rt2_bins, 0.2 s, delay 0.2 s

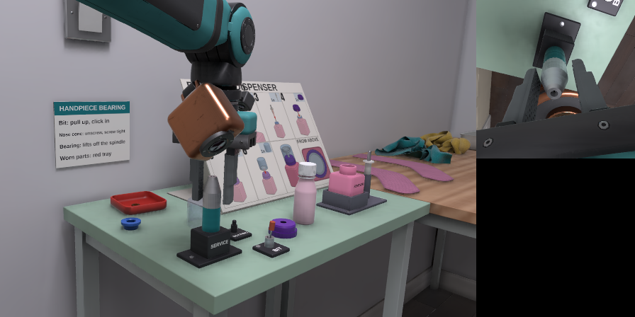R 702 35 97, 0 0 -100, 18 -98 0, 36. Camera 176 -261 267, 88 43 -19, 45 -89 5

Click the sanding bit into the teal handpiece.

0 138 118 140 128 128 128 171
